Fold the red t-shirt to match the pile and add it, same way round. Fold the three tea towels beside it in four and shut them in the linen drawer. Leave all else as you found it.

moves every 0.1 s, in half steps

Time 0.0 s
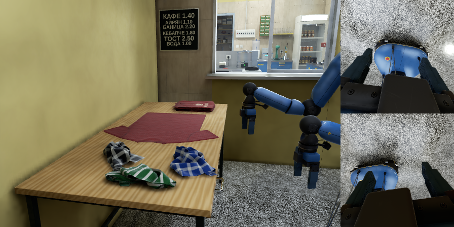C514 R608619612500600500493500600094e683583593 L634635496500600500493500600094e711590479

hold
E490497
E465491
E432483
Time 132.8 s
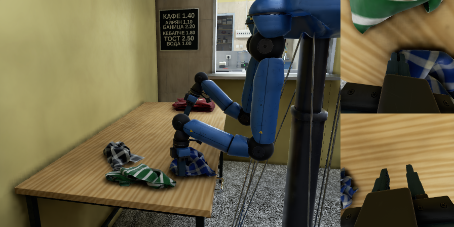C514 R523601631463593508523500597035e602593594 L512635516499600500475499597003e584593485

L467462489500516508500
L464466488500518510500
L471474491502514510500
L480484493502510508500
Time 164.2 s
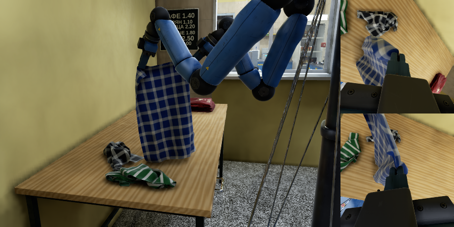C514 R525523567432571518488464593002e604550545 L471523550462584538483453587003e532532489

hold
hold
hold
hold
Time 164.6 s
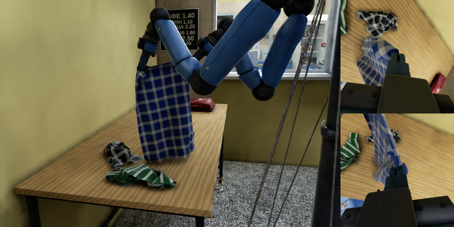C514 R525523567432571518488464593002e604550545 L471523550462584538483453587003e532532489

hold
hold
hold
hold
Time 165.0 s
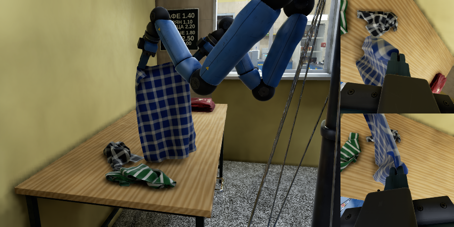C514 R525523567432571518488464593002e604550545 L471523550462584538483453587003e532532489

hold
hold
hold
hold
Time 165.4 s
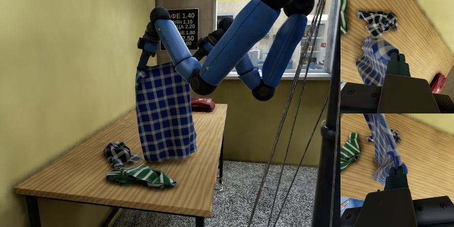C514 R525523567432571518488464593002e604550545 L471523550462584538483453587003e532532489

hold
hold
hold
hold
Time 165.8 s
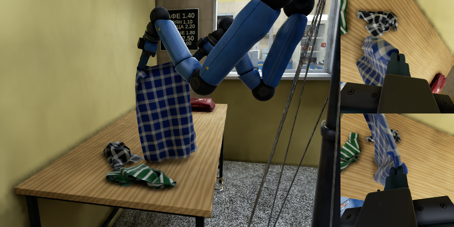C514 R525523567432571518488464593002e604550545 L471523550462584538483453587003e532532489

hold
hold
hold
hold
